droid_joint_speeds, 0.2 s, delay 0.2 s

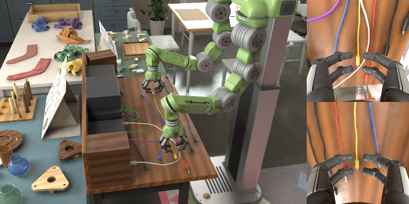R joints 3 -17 39 87 124 143 121, 425 -217 31, -1 0 -100, 100 0 -1, 21, tips 19 -18 130, 18 19 130, -18 19 130, -18 -18 130. L joints 20 -9 38 80 115 151 96, 423 329 36, -9 0 -100, -100 0 9, 21, tips 18 18 131, 18 -18 130, -18 -18 130, -18 19 130. Torso joints 724. Base. Camera 735 1472 1022, -15 -84 -53, -98 18 1

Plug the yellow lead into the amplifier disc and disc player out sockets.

[-0.01, 0.07, -0.14, -0.03, 0.13, -0.19, 0.13, 0.83, 0.000, 0.000, 0.000, 0.000, 0.000, 0.000, 0.000, 0.000, 0.000, 0.000, 0.000, 0.000, -0.01, 0.13, -0.22, -0.01, 0.20, -0.25, 0.21, 0.84, 0.000, 0.000, 0.000, 0.000, 0.000, 0.000, 0.000, 0.000, 0.000, 0.000, 0.000, 0.000, 0.000, 0.000, 0.000, 0.00]
